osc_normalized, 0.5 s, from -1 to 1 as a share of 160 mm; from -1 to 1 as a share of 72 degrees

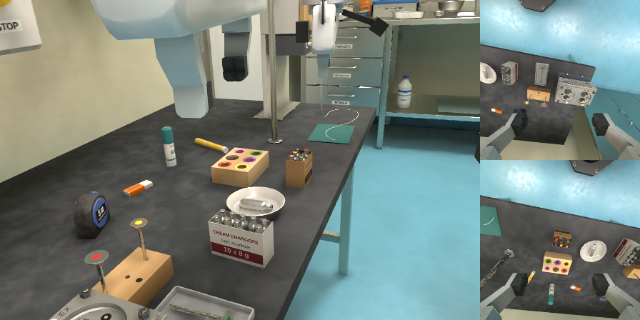R 518 -276 944, 0 0 -100, 0 100 0, 80. L 568 232 1027, 0 0 -100, 0 100 0, 80. Camera 488 478 1075, 24 -89 -39, -97 -24 -6

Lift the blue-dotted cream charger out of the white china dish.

[0.098, 0.145, -0.144, 0.002, -0.031, -0.019, 0.00, 0.040, -0.016, -0.038, 0.000, -0.001, -0.111, -0.55]
